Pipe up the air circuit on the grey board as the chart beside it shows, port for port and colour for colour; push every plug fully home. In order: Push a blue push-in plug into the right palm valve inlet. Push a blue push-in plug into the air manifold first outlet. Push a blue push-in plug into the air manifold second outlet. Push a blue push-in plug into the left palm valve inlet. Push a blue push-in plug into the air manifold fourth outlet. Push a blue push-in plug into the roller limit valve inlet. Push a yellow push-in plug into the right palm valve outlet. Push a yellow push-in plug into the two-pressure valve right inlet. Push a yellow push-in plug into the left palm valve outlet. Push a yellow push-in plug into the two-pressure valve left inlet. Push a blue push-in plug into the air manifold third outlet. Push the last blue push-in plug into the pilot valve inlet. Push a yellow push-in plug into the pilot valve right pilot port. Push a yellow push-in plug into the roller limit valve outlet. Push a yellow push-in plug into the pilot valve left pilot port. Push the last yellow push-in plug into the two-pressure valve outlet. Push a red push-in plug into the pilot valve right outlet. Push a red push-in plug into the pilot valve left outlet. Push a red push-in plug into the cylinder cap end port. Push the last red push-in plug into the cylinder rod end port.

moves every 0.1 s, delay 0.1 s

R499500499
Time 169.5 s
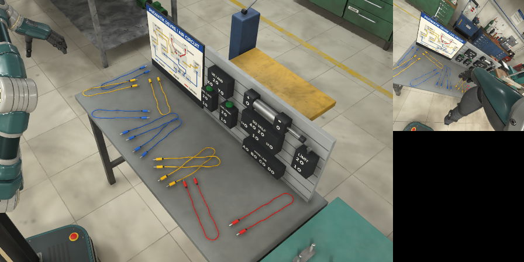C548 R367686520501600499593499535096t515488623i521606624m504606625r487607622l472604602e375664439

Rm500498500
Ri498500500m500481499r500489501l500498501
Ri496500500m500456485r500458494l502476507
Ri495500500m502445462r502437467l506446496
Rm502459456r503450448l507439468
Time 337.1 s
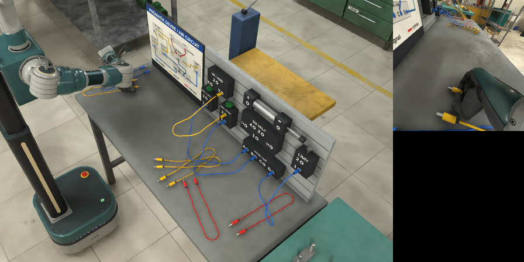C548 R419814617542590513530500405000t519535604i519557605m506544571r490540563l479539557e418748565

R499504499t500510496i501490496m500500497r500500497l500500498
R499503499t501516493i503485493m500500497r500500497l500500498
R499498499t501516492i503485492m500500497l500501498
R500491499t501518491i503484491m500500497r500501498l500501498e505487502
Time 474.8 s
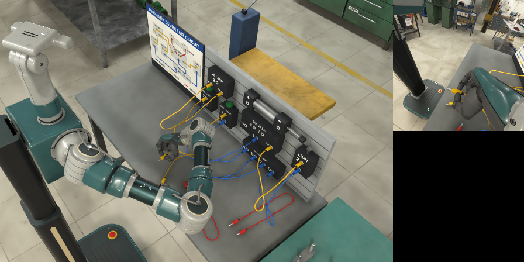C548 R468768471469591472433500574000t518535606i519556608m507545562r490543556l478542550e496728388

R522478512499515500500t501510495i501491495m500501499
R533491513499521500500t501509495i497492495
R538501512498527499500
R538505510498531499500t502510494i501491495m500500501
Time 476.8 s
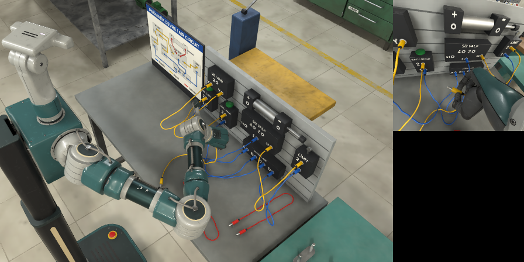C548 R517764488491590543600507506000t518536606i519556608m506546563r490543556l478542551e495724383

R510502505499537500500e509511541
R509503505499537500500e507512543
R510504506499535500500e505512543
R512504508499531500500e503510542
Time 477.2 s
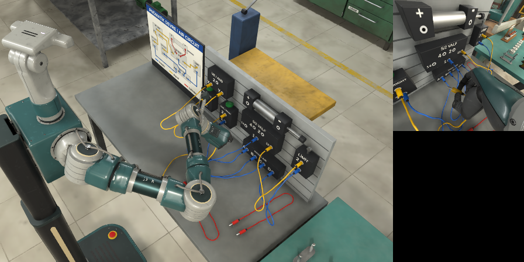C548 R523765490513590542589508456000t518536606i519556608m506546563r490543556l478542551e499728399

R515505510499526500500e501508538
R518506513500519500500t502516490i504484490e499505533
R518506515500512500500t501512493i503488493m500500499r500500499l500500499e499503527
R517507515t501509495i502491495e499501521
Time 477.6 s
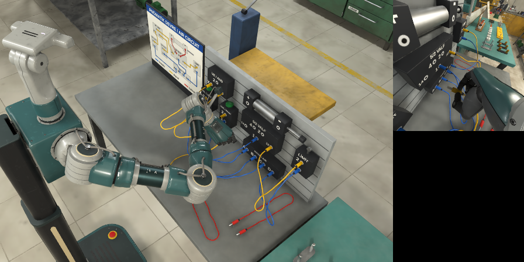C548 R531767494526590534566509426000t518536606i519556608m506546563r490543556l478542551e499731415

R514505512t501508495i502492495
R509503508500500499500t501509495i502491495l501500500
R504501504t501512493i502489493
R500500502t500509495i501492495
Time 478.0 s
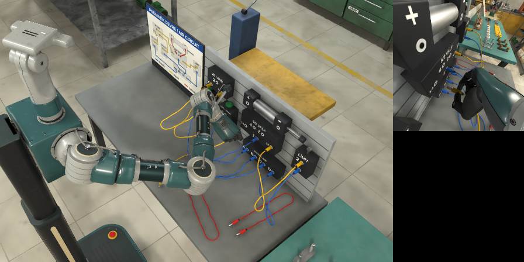C548 R538770499528590533563509422000t518535606i519556608m506546562r490543555l478542550e499731421

hold
Rl500500501
Rm500500501
R499499501
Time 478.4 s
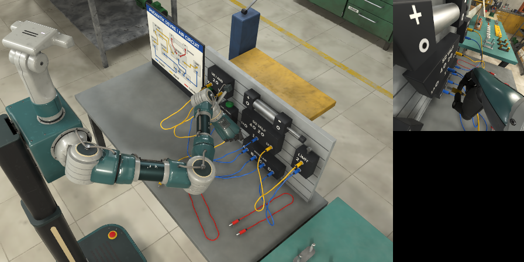C548 R538770499529590533563509423000t518535606i519556608m506546562r490543555l478542550e499731422

R502498504498501502500
R506497508497501504500
R509497510496501505500
R509496510496501505500
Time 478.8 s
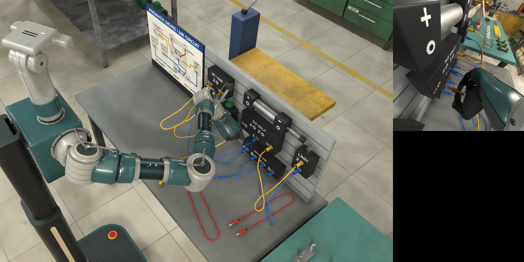C548 R539770501526592531562509422000t518535606i519556608m506546563r490543555l478542551e499731425

R507497508
R503498505
R501499502
hold
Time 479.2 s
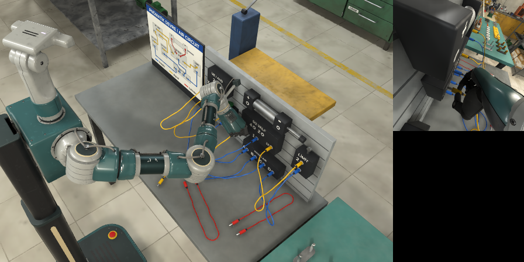C548 R543769504522594527561508421000t518535606i519556608m506546563r490543555l478542551e498729431

hold
hold
hold
R499499501i502491494r500500501
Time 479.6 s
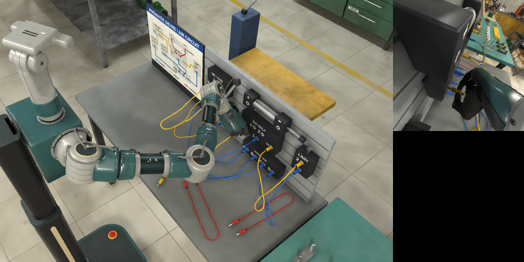C548 R543769504522594527561508421000t518535606i519556608m506546563r490543555l478542551e498729431

R500498501t500511495i502490494
R500498501
R500499502
R501499502500501500500
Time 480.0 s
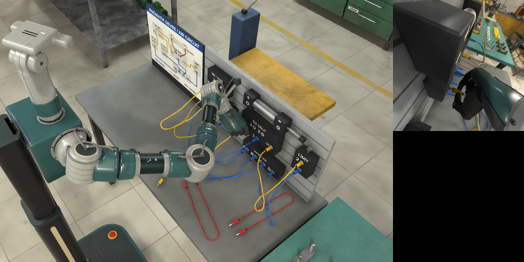C548 R543769504522594527561508421000t517536606i519556608m506546563r490543556l478542551e498729431

R501499503t502512494i503488493
R502499504500502500500t502514492i503486491
R503499505500503500500t503517490i504484489
R504499506500504500500t503519488i504482487
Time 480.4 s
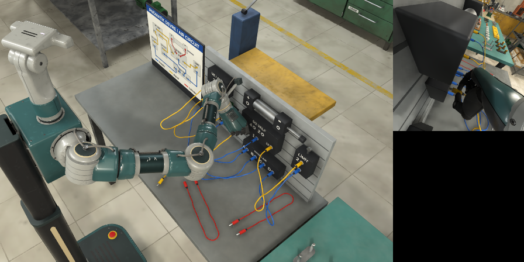C548 R544769505523594527559509420000t517536606i519556608m506546563r490543556l478542551e498729433

R505499506500504499500t504521486i505480485
R506499507500503499500t504523485i505478483
R507499507
R507499507t505522485
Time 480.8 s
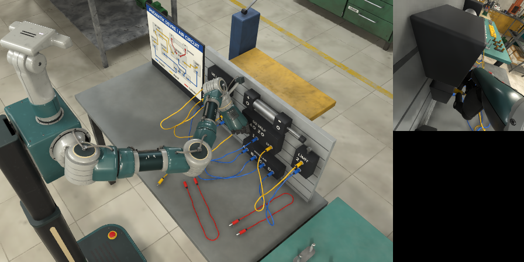C548 R546769507524594525555508417000t516536605i519556608m506546563r490543556l478542551e497728437

R505499506
hold
hold
R502499502500500500500t503512494i502487493
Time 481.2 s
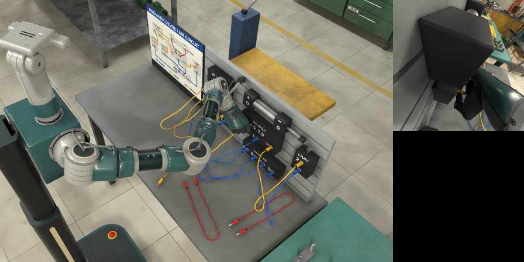C548 R546769507524594525555508417000t514537605i518557608m506546563r490543556l478542551e497728438

R499500500t501500500i500499500
R499500500t500499500i499501500
Rt500498500i497501499
R497498500t500497500i499502499
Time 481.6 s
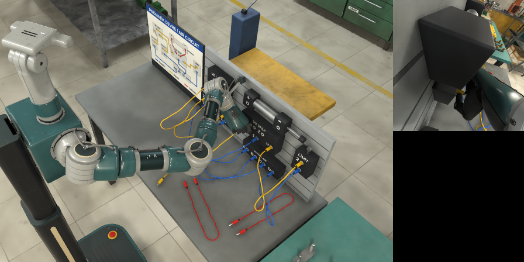C548 R546769507524594525555508417001t514536605i519558608m506546563r490543556l478542551e497728437

R495496498t500497500i499502500
R494494496t501494502i499507500m500499504r500498503l501498502
R492492494t502496501i499507499m500498507r500497504l500499503e503495494
R488488490t502497501i499504500m500498507r500498506l501498505
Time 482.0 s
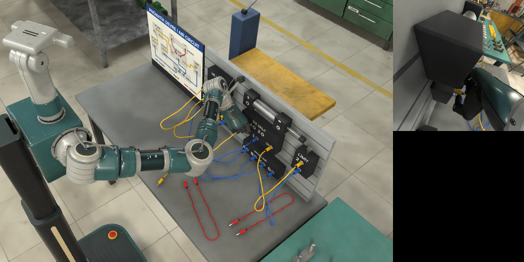C548 R545767506524594525555508417009t515530606i518563608m506545565r490542558l478541552e497728436

R484485486t502499500m500500506r500500504
R479484482500498500500i500499500m500500504r500500503
R475486481500495500500m500500503r500500502l500500502
R473490482500489500500r500500502
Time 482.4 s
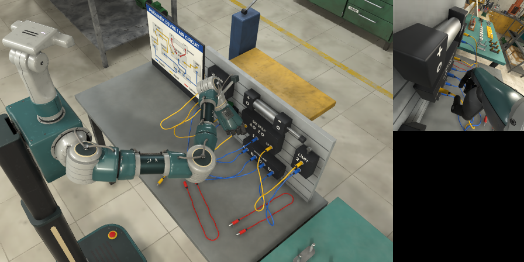C548 R538761500524594526556508418011t517529606i517566608m506544573r490540563l479540556e499727429

R474496484499483500500r500500502l500500502
R475503487499477498500m500500501r500500502e502500463
R477509490500472495500e500500459
R477512491502471492500l501500501e497502456
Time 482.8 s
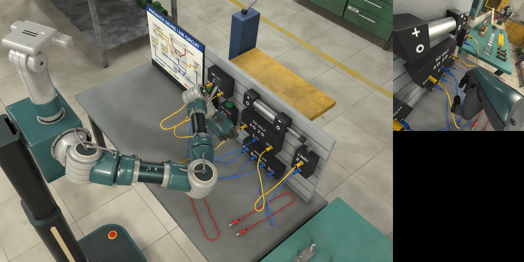C548 R527761494519593531577506436011t517529606i517565608m507543574r490540565l478540559e500727416

R477513491503471489500e494503455
R476514491505472486500e491504453
R476514491508473484500e488504451
R476514491510474483500e484502449
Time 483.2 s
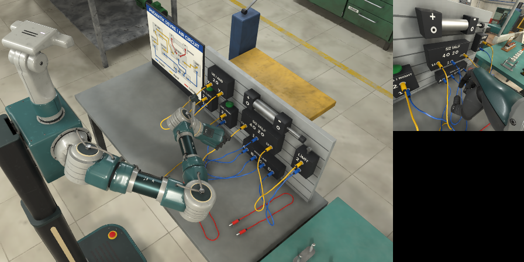C548 R518767490520588544596492472011t517529606i517565608m507543574r490540566l479540559e498728397

R477514491512473483500e480500448
R477514491514472484500e477496448
R478514491514471486500
R479513491514470489500
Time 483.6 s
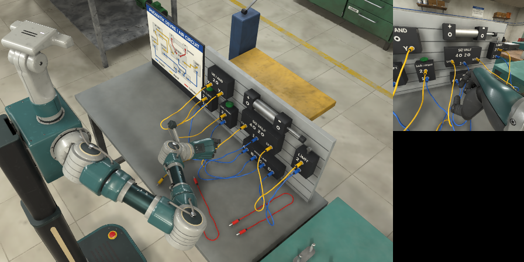C548 R509772487518573566595471508011t517529606i517565608m507543574r490540566l479540559e491729377

R480514492512470492500
R485511493507477496500
R491507496503485499500e491500487
R495503499502490500500e493503492
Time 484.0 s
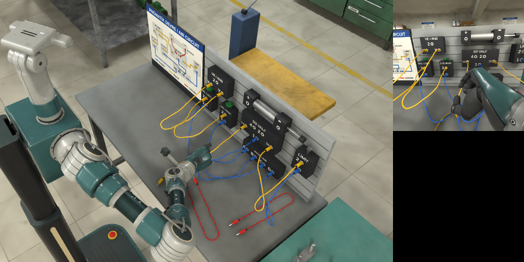C548 R500777484496563578583459538011t517529606i517565608m507543574r490540566l479540559e482726362

R495503499502491500500
R496501498502492499500
R494502499502492500500e493505495
R493501501502491500500e488515493
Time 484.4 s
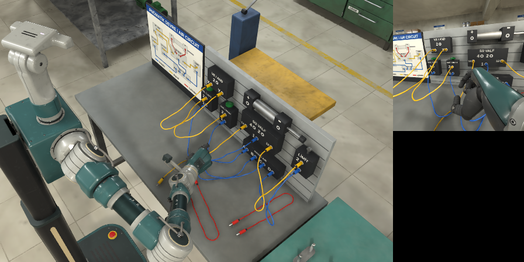C548 R499778484488561578578457546011t517529606i517565608m507543574r490540566l479540559e481727361

R492503501502491500500e482525491
R492502503501491500500e476536492
R495502501500493500500e468542493
R498502497499494500500
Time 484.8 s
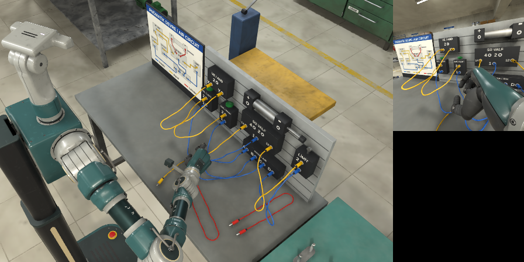C548 R495779484477560577571457555011t517529606i517565608m507543574r490540566l479540559e474736358

R498502496499494500500
R497502497499494500500e472535503
R496501499499494500500
R495501500500493500500
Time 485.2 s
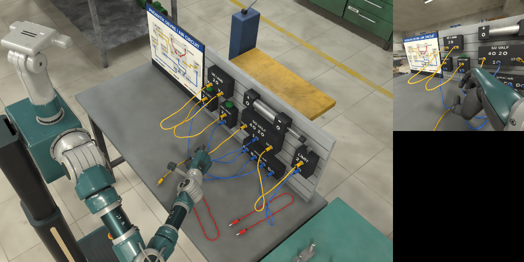C548 R495781482470561573566458562011t517529606i517565608m507543574r490540566l479540559e461752357

R495501501500492500500
R495502500500493500500
R494502500498489499500
R487506499494478499500
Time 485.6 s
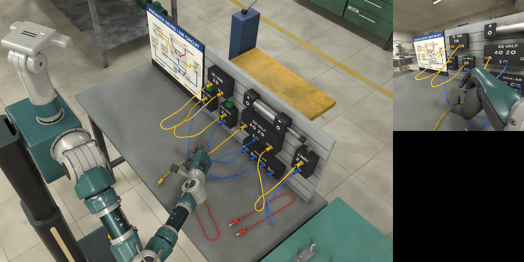C548 R493781481463562569559458569011t517529606i517565608m507543574r490540566l479540559e458757359

R482509499491467499500
R479510499488461497500
R478511499486459493500
R476511499486458490500
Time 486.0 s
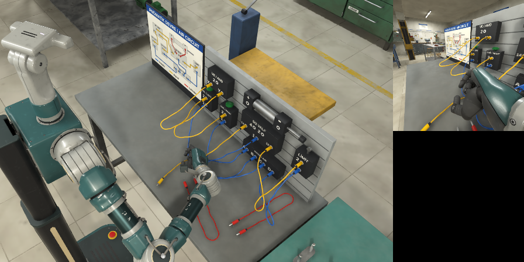C548 R485786479440571536518468593011t517529606i517565608m507543574r490540566l479540559e467758368

R474511499487458487500e529501546
R473511498489457485500e523502547
R473512497492458485500
R474514497495460486500
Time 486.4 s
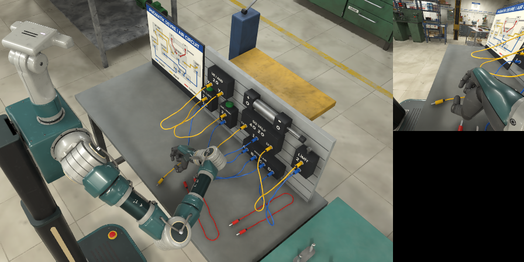C548 R474792476451586482450489586011t517529606i517565608m507543574r490540566l479540559e481758391

R475516496497463488500
R479520496499470492500
R484523496500478495500
R490524497500487498500
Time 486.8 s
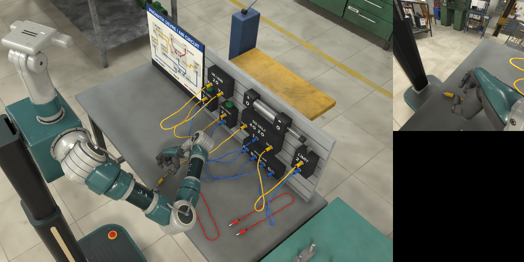C548 R467801474475590464417499556011t517529606i517565608m507543574r490540566l479540559e483760402

R494521498500493499500
R496516499
R497510500
R499505500
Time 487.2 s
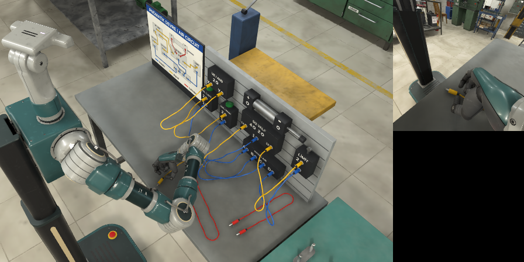C548 R465808473478590462414500550011t517529606i517565608m507543574r490540566l479540559e482762403

hold
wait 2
R498500500
hold
R497502499500501500500
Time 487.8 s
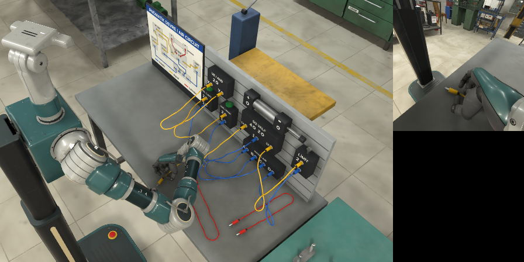C548 R465809473478590462414500551011t517529606i517565608m507543574r490540566l479540559e481762403

R496503498
R495503497500501500500
R495503497500501500500
R495503497500502500500
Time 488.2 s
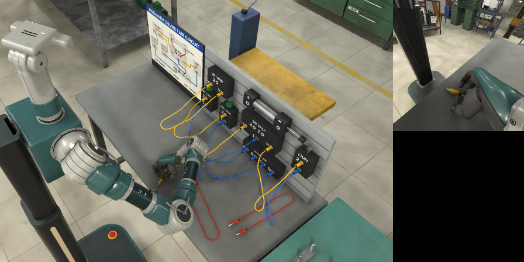C548 R464810472477590463414500552011t517529606i517565608m507543574r490540566l479540559e480762402

R496504498
R498505500
R499505500
R499505500
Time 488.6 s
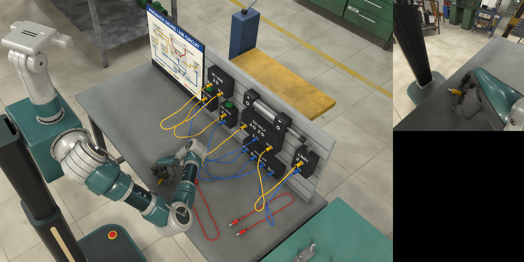C548 R463812471476590463415500553011t517529606i517565608m507543574r490540566l479540559e480763401

R498506500
R498506500
R498505500
R499506500
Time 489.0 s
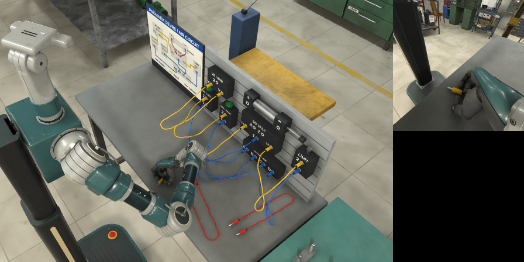C548 R463814472476590463415500553011t518529606i517565608m507543574r490540566l479540559e479763401

R499499500
Rt499500501
hold
hold
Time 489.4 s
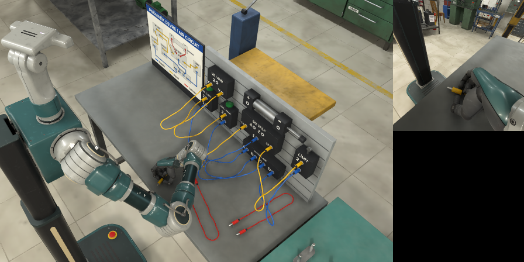C548 R463814472476590463415500553011t518529606i517565608m507543574r490540566l479540559e479763401

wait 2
Rt500505500i501496500
Ri501495500
R498500500500500499500i501495500
Ri500495500
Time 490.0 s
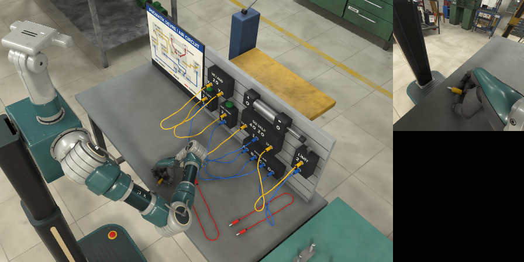C548 R463814472476590463415500553006t518532606i518562608m507543574r490540566l479540559e479763401

Rt500501500i500495500
Rt500501500i500495500
R499502500t500499499i500499499
R499505500t500502498i500497498m500500499r500500499l500500499
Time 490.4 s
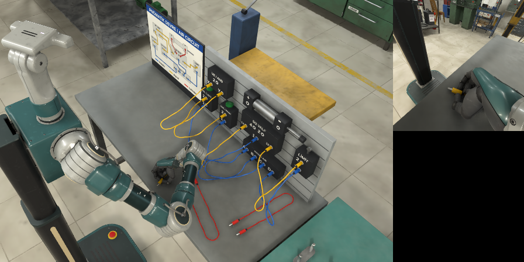C548 R463814472477590463415500553002t518534607i518557608m507543574r490540566l479540559e479763401

R499506500t500505497i501495497m500500497r500500497l500500497
Rt500507498
Ri501494498m500500497r500500497l501500497
Rm500500497r500500497
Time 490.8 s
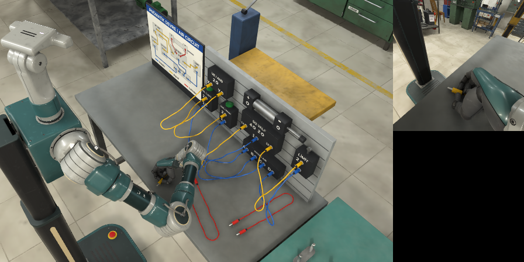C548 R463814472477590463415500553000t519535605i519556606m507543572r490540563l479540557e479764401

Rm500500497l500500498
R500504499t500510496i502491496m500500497r500500497l500500498
R500502499t501516492i503485492m500500497l500500498
R499498499499500500500t501518490i503483490m500500497r500501497l500501498
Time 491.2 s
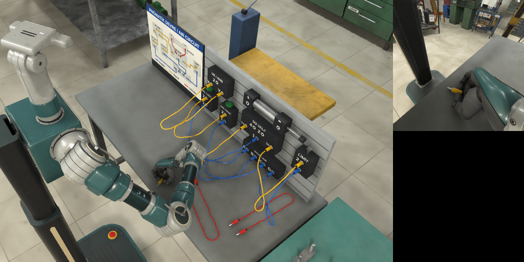C548 R463814472477590463415500553000t519535605i520557607m507543568r490540560l479540554e479764401

R499492499i503482489m500500497l500501498
R499484501500497500500t502518489
R500477504500493500500t501516491i503485490m500501498r499501498l500501499
R501475507500487500500t501511494i503489493m500501498l500501499
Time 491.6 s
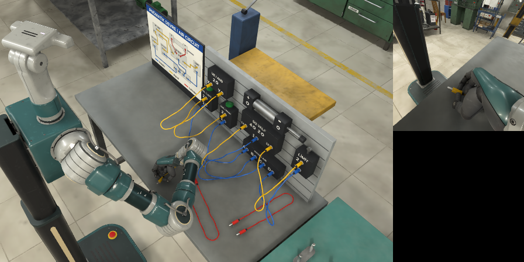C548 R463810472478590462414500551000t518536606i519556608m507544564r490541557l479541552e480763401

R503475510500480500500t500508496i501491495m500501498l500501499e514488530
R504477513500473499500i502491495m500501499r500501499e519479539
R505480515499469499500r500502499e522471545
R505483515499466499500e520466547
